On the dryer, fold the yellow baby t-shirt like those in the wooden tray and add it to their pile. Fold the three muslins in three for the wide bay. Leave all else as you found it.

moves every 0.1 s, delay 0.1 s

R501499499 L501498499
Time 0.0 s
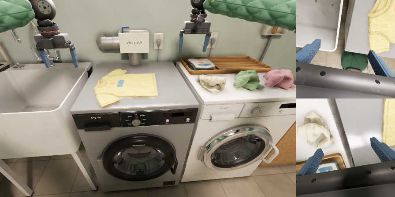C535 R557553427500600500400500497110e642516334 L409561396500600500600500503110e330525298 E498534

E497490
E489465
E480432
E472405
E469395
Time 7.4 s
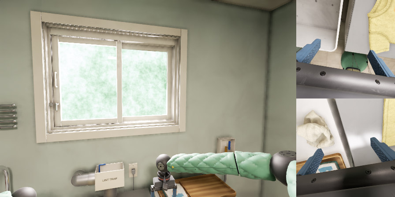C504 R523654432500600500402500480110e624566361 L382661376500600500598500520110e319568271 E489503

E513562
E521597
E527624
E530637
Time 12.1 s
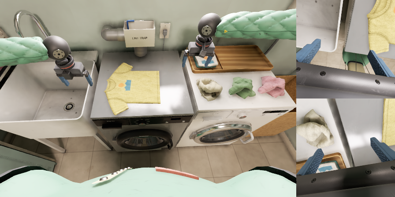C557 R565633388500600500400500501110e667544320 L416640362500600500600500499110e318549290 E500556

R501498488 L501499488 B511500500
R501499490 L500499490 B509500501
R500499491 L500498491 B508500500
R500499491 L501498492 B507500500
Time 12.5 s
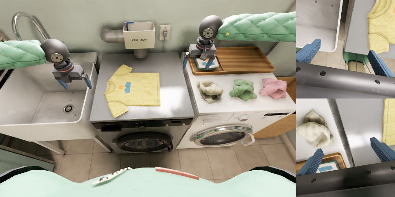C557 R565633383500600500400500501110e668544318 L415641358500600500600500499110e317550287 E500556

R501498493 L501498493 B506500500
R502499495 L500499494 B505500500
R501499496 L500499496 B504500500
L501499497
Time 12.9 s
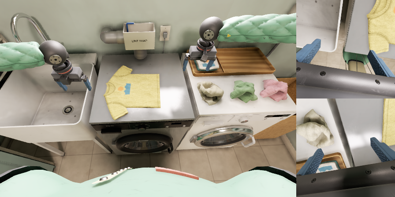C557 R565633381500600500400500501110e669544317 L415641356500600500600500499110e316550285 E500556

hold
hold
hold
L501498499
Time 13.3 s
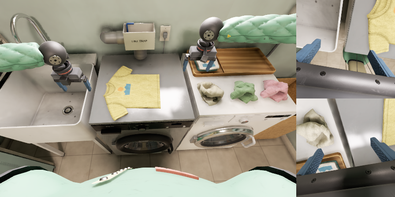C557 R565633381500600500400500501110e669544317 L415641355500600500600500499110e316550285 E500556

R501499499
hold
hold
hold
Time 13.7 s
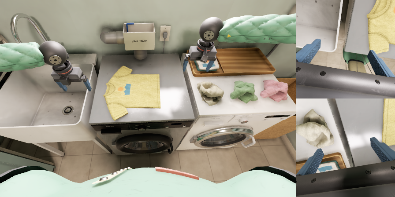C557 R565633381500600500400500501110e669545317 L415641356500600500600500499110e316550285 E500556

R497499498500499500495 L504499504500502500493
R492500497500497500490 L508501510500505500487
R484502496500496500500 L513503520500506500500
R478503494500496500495 L518505529500506500493
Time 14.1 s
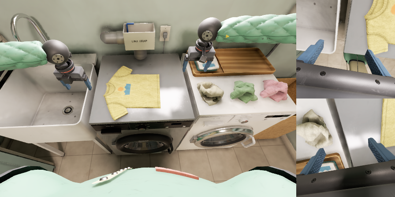C557 R561633381500600500400500498100e667545320 L418641360500600500600500494097e319550291 E500556

R469504493500496500500 L523506537500506500500
R464505492500497500495e476504527 L525507541501506500493e527500551
R458506490500496501500e470504531 L527508543501506500500e531500552
R454507488500496501495e466505532 L528508543501506500494e535504549
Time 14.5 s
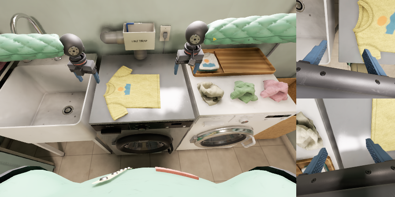C557 R547636377500600499400500492090e658546329 L428645377500600500599500485083e329550309 E500556

R449508487501496500500e460508536 L528509542500506500500e534506547
R448508487501497500495e457510535 L524510538501506500493e532506540
R446508487500497500500e454512535 L520509532501506500500
R444508487500496501495e451511534 L516508525501505500496
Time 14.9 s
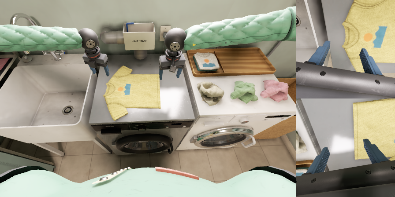C557 R524640372501600500401501487080e641548342 L438650393500600500597500476070e341552324 E500556

R444511487500496501500 L512509517501504500500
R445510487500496501495 L510510513501504500496
R446510488500496500500 L509511511500503500500
R449511489500496500495 L508513511500503500497
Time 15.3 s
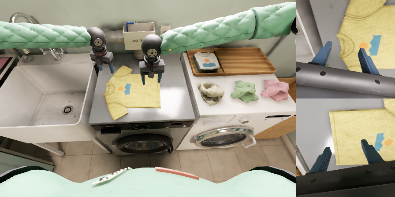C557 R502644368500600500402500481070e621552354 L443654400500600500596500471062e347554330 E500556

R453511490500497501500e452514519 L508513511500503500500
R458510491501497501495e458512515 L508513510501503500496
R463509492501496501500e462512512 L508514508501503500500
R468510492500496500500e465512510 L507514507500503500496
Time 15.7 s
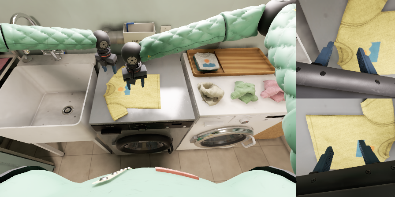C557 R483650364500600500403500477060e604557361 L446661404500600500594500467055e352558334 E500556

R472509494500497500500 L507513507500503500500
R475510495500497500495 L506513507501503500497
R477511496500497501500 L505512506501503501500
R476513496500497501500 L504510506500503501496
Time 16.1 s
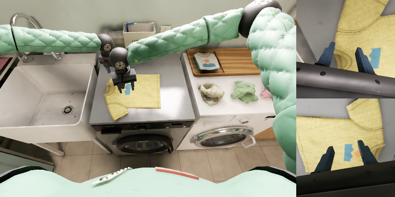C557 R472655363500600500404500472055e592561364 L448667407500600500593500463048e356561337 E500556

R476514495501497500500 L505508504500503500500
R477514495501497500495 L504507502500503500496
R479514496500497500500 L502505501500503500500
R479514496500497500500 L502502501500503500500
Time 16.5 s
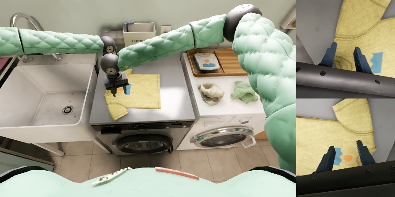C557 R463660361500600500405500469050e584565365 L449671409500600500591500459040e358563338 E500556

R480514496500497501500
R482512497501497501495
R484511497500497500500
R485510497500497500500
